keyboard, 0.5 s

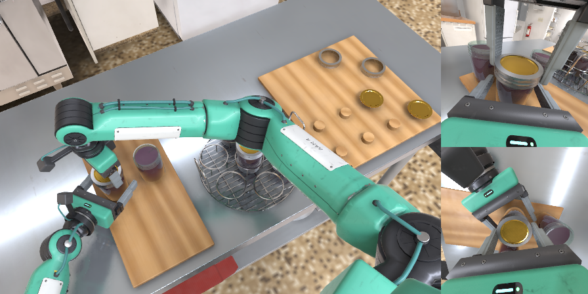R -289 773 398, 0 100 0, -74 0 67, 72. L -284 826 407, 37 24 90, 93 0 -38, 92. Base. Camera 882, -2 86 52, 100 2 0

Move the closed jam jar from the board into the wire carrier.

R> d1 r42 s1 q2 x10 L> f1 w1
